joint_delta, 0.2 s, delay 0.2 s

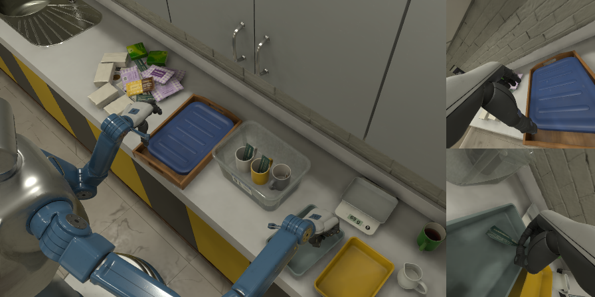R joints 35 69 -38 85 59 -48 -9, 777 -684 56, 10 -33 -94, 96 28 0, 0, tips 23 54 156, 26 76 157, 9 63 92, -14 59 82, -31 58 75. L joints 18 -5 -31 134 137 115 -149, 599 113 189, 22 11 -97, -84 -49 -25, 130, tips 21 9 177, 30 -142 178, 6 -143 178, -18 -143 173, -39 -142 148. Torso joints 450. Camera 114 -1012 1612, 35 47 -81, 74 -67 -7

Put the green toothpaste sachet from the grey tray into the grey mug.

R538525520561512421524500t502505497i501496498m500499502r500501501l501500501 L500500500500500500500501t500500500i500501500m500499500r500500500l500499500
